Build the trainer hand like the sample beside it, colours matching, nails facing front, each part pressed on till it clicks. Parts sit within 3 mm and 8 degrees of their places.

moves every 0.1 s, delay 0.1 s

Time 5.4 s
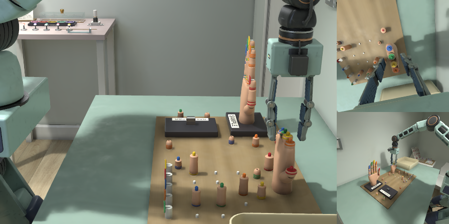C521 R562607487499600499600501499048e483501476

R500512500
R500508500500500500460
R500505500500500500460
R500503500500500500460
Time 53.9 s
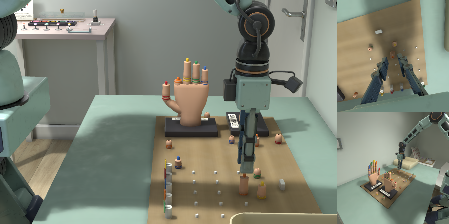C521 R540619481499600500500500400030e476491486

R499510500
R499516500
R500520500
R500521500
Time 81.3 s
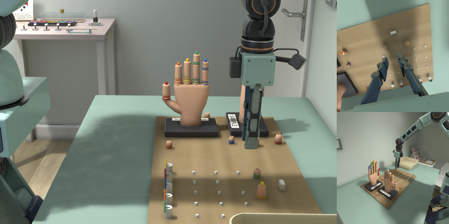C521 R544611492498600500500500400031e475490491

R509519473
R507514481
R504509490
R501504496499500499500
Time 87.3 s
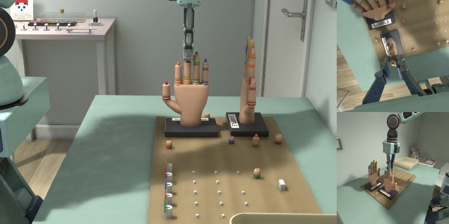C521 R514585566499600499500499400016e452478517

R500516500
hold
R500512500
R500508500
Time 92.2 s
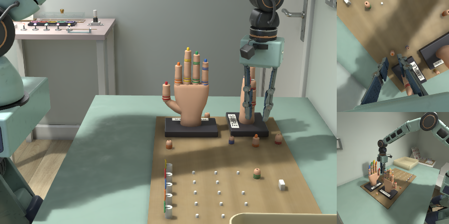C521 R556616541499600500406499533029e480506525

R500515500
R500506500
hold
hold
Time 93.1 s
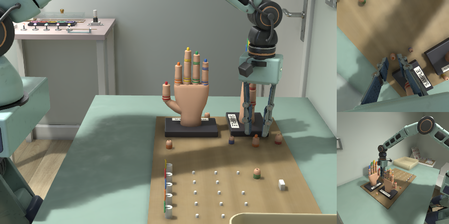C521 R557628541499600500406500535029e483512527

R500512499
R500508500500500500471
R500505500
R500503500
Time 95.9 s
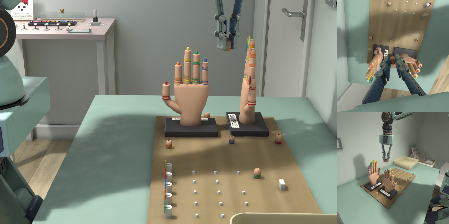C521 R536574552500600500410500456016e458482518

R485493508500482500500
R485493508500482500500
R484495508500483501500
R484496508500483501500
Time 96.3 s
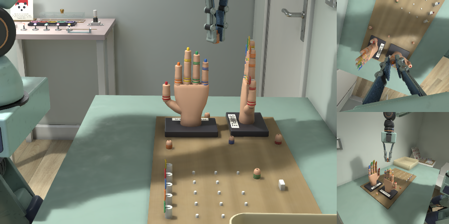C521 R530570555500600499425500433016e454478517

R484497508500482500500
R484498508500482500500
R485499507500483500500
R485500508500483501500
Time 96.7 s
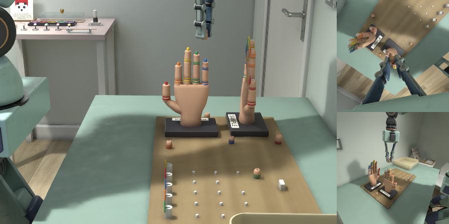C521 R523569558500600500443499418016e450476515

R484501508500482501500
R484502508500482500500
R485504508500483500500
R485506508500483500500
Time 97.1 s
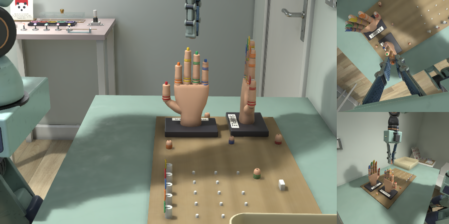C521 R516569562499600499471499404016e447474514

R486508507500484500500
R488509506500487500500
R492511504500491500500
R495512502500494500500
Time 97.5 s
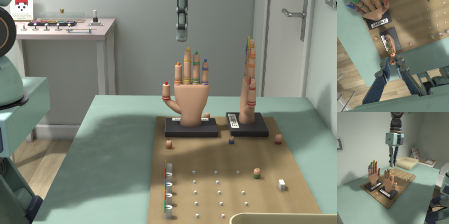C521 R510572565500600499494499400016e445474514

R497507501
R499502500500499500500
R500500500
hold
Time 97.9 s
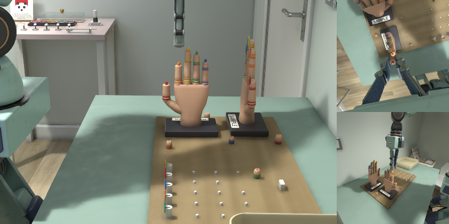C521 R508576566500600499500499400016e445474515

R500501500
R500508500
R500516500
R500519500
R500516500
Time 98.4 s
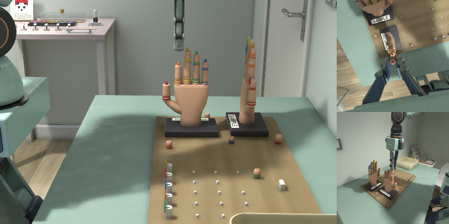C521 R508579566499600499500499400016e446474515

R500512500
R500509500
R500508500
R500507500
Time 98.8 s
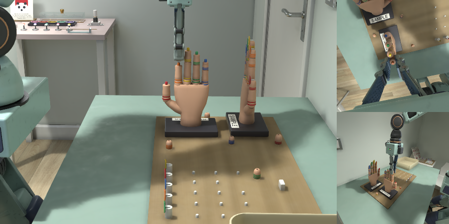C521 R508585566500600499500499400016e448475516

R500508500
R500511500
R500516500
R500519500
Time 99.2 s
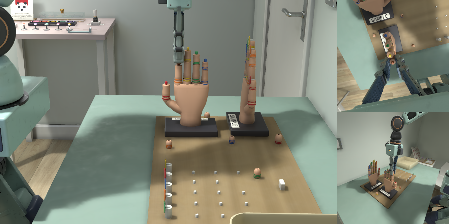C521 R508586566500600499500499400016e448476517

R500518500500500501500
R500514500
R500511500
R500507500
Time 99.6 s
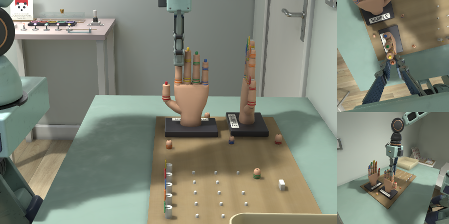C521 R508588566500600500500500400016e449476517

R500503500
R500501500
R499500500
hold
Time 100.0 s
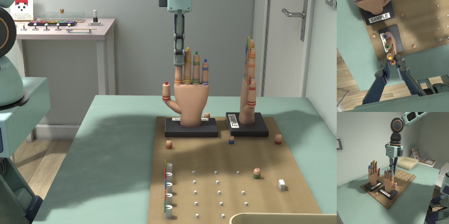C521 R508588566500600499500499400016e449476517

hold
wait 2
R500500500500500500512
hold
hold
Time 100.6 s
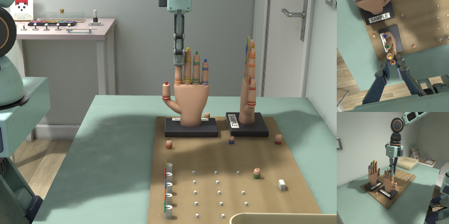C521 R508588566500600499500499400016e449476517

hold
R500496500
R500489500500500501500
R500480500
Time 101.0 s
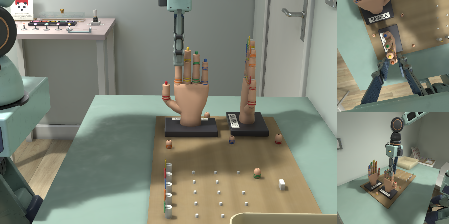C521 R508587566500600499500499400028e448476517

R500471499
R501469495500498500500
R504475487500495500500
R509489477500492500500
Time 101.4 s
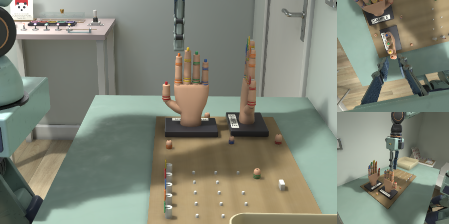C521 R508576565499600500501500400028e445474514

R515506468500488500500
R521519466499485500500
R525529469499483500500
R528536476500484500500
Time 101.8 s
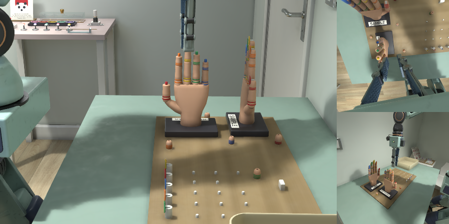C521 R513576555499600500515500401028e446473510

R530539482500485500500
R531540489500486500500
R530542495500487499500
R529543499500488499500
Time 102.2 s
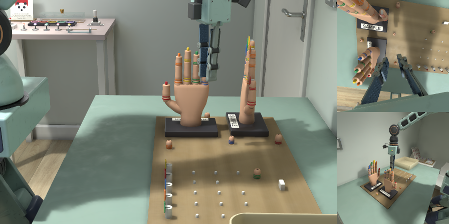C521 R525591545498600499538500408028e460480510

R528544502500490499500
R524543503500492499500
R517539504500494499500
R510532503500496499500
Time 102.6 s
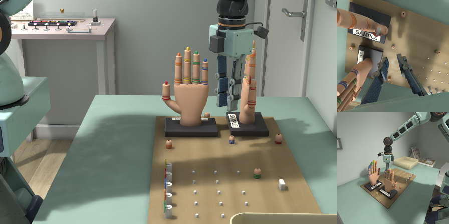C521 R539613544498600499554500416028e475493512

R505524502
R502514501
R501505501
hold
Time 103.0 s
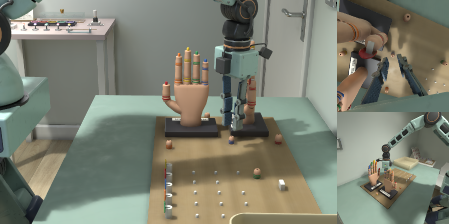C521 R542624545499600499557500418028e480500514

R500500500
hold
R500505500
R500513500
R500519500
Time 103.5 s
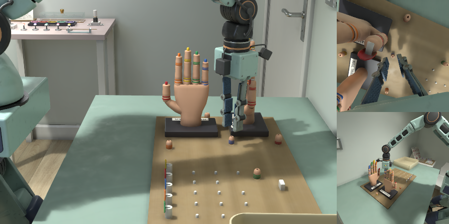C521 R542624545499600499557500418028e480500515

R500518500
R500514500
R500510500
R500506500501500500472
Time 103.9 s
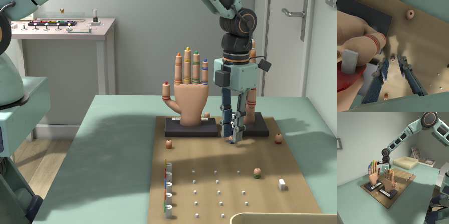C521 R542632545499600499557500418028e483504516

R500504500
hold
hold
R500500500
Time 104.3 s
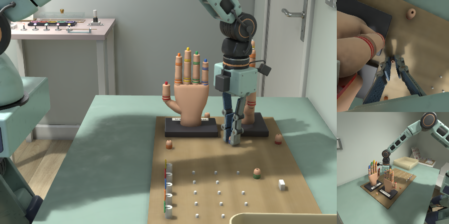C521 R542634545499600500557501418014e484505515

hold
hold
hold
hold
R500493500
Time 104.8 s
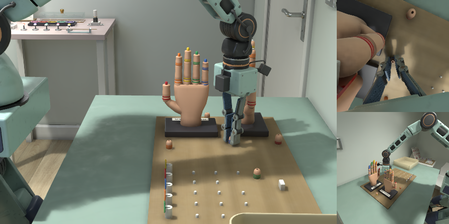C521 R542634545499600500557501418013e484505515

R500484500
R500474500500502500500
R499466501499505500500
R497458503499510500500
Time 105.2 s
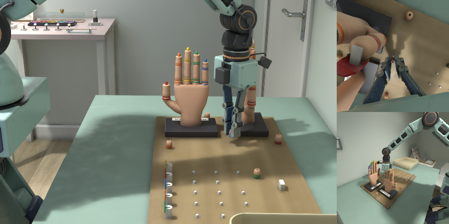C521 R542628545499600500556500417013e481502514

R495453506500514500500
R492451509500516500500
R490453512500516501500
R487454516500515501500
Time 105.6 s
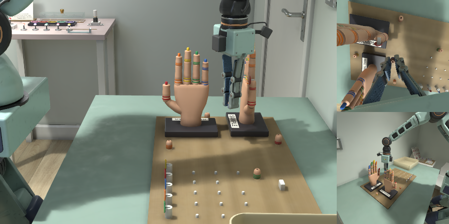C521 R540608548500600500540500408013e473492515

R486456518500514500500
R484457521500514500500
R482460523499514501500
R482467522499512501500
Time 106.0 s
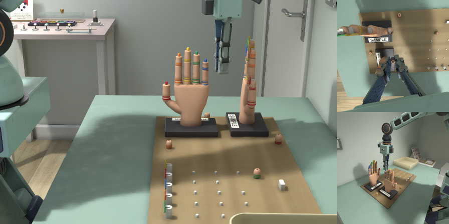C521 R534588556500600500518500402013e463484516

R483473521500510500500
R487483516500508500500
R491491512500505500500
R495497506501503501500
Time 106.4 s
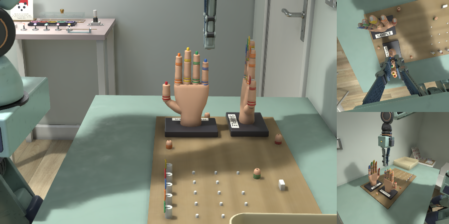C521 R527576564500600499502499400013e456481519

hold
R500500500
hold
R501501500
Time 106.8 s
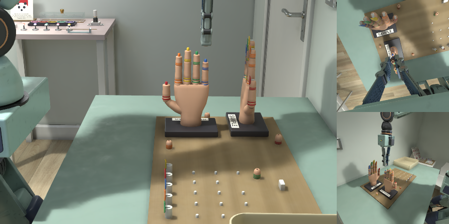C521 R525575566499600500499500400013e456480519

R501506500
R501512500
R501515500
R501515500
